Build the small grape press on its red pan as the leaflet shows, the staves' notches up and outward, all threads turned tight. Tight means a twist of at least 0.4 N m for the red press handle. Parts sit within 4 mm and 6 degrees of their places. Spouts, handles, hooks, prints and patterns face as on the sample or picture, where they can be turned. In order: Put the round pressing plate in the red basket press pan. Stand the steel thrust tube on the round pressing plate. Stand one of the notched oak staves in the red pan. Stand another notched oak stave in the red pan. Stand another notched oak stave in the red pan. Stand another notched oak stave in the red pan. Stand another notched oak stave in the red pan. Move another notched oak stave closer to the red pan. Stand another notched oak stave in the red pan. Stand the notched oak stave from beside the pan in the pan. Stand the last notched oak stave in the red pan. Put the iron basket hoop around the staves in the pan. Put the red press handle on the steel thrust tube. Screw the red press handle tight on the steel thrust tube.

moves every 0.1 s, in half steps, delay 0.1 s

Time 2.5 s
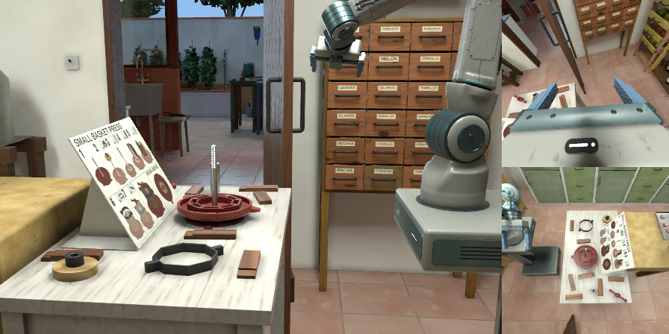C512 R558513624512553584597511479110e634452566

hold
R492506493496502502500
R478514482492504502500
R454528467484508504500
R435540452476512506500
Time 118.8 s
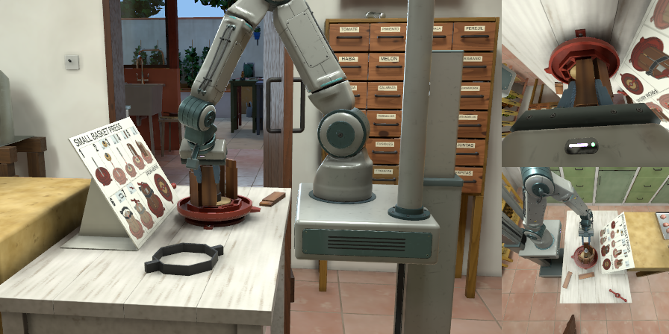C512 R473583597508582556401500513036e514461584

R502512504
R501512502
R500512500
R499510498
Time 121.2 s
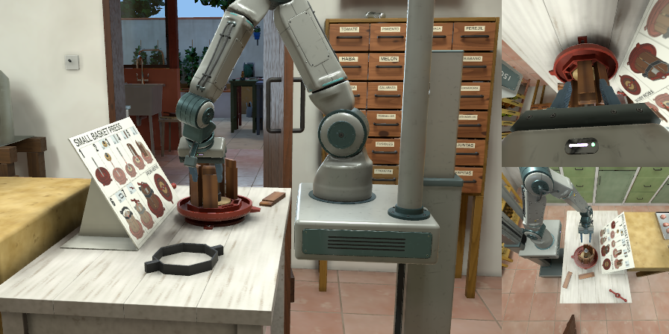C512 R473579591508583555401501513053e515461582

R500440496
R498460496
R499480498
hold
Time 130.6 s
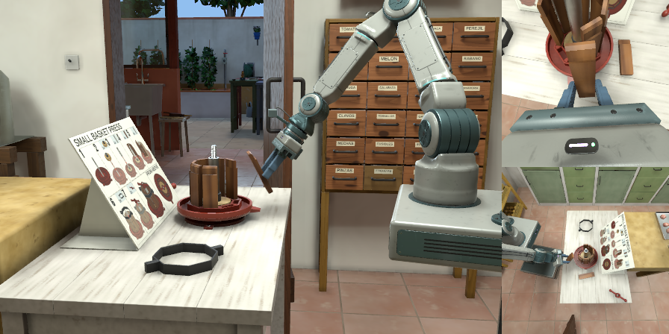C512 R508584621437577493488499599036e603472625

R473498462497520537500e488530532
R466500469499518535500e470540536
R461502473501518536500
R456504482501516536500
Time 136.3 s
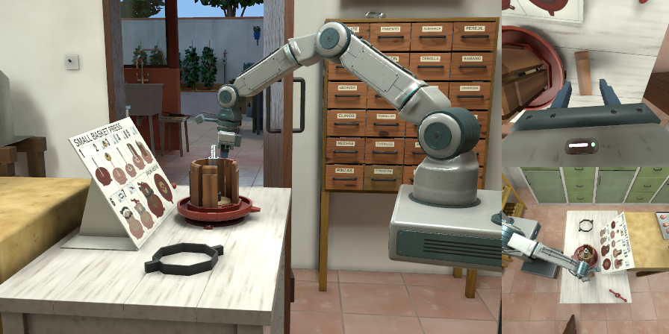C512 R476592653489599499495500600053e557493619

R475530495501498483500
R487514498
R496504498502500499500
R500500500502500499500
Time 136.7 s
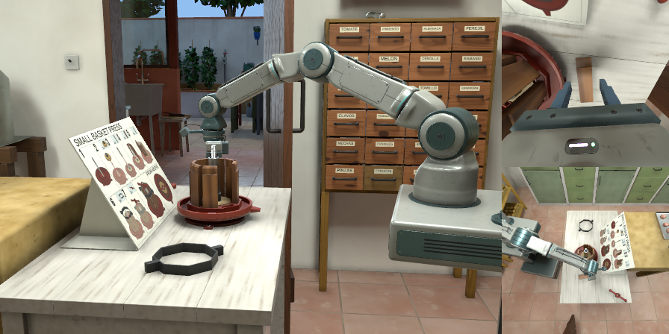C512 R472598653499600500493500600053e546506617

hold
hold
hold
hold
R500512500
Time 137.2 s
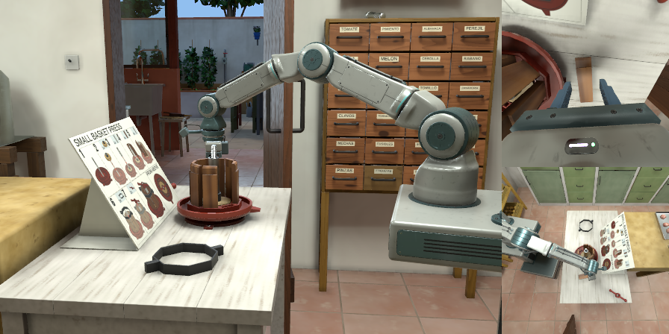C512 R472598653500600500493500600053e546506616

R500526500
R499540498500502500500
R499544498e496522511
R499544498e496524511
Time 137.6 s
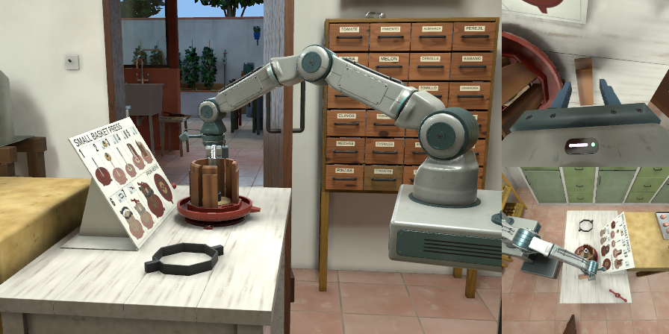C512 R472603653500600500494500600053e545509617

R500540500
R499532498
R499524498
R500514500498502501500
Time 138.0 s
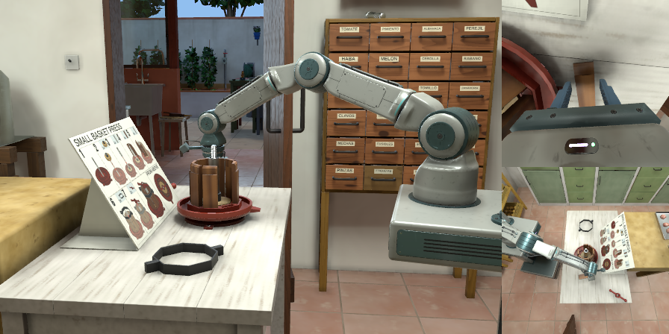C512 R472611652500600500494500600053e544513618

hold
hold
hold
R500498500500500500473
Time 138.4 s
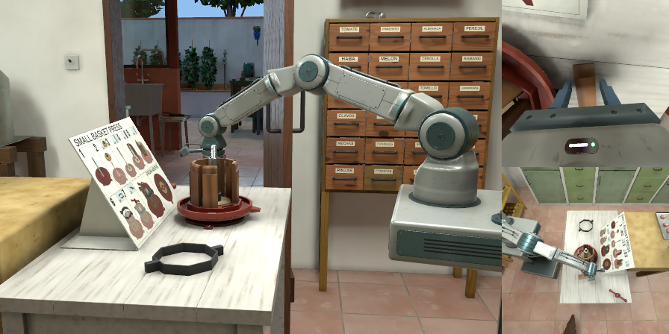C512 R472613652500600499495501600053e544514619

hold
hold
hold
hold
R500500500
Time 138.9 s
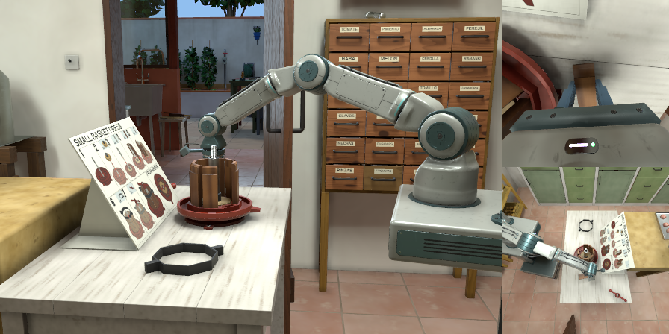C512 R472613652500600499495501600037e544514619

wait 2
R503482500501500502500
R505464503501502504500
R518442509500508516500
R530434511498514525500
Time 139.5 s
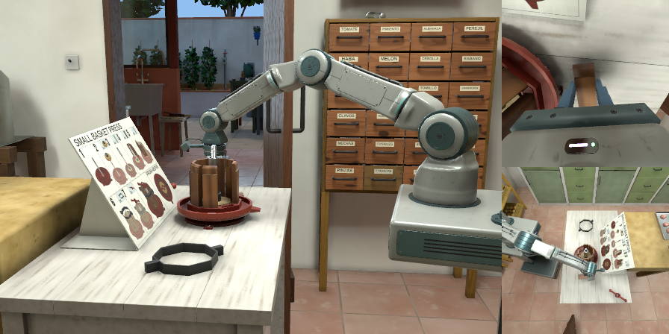C512 R472608652497600500496500600037e545511618

R539422512499516533500
R540420510500518534500
R541418508503518534500
R542418503503518534500
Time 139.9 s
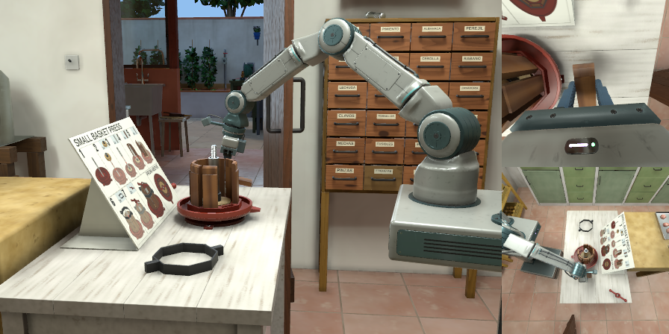C512 R480592655475597502509500600037e560491620

R544418494504518533500
R544420486506520535500
R543424477507520533500
R542428469507518533500
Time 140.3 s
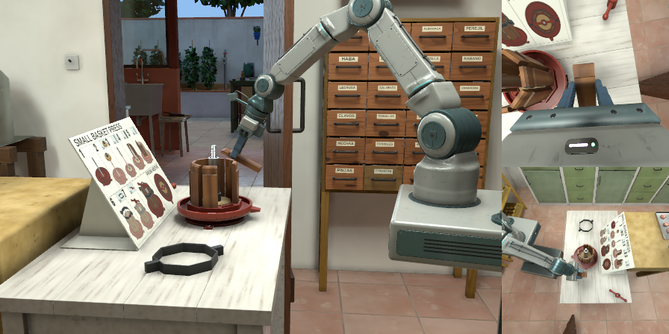C512 R489575654453587512523499597037e578474614

R540434458509518532500
R537442448510520533500
R531452434512520532500
R527462427513518531500e544468450
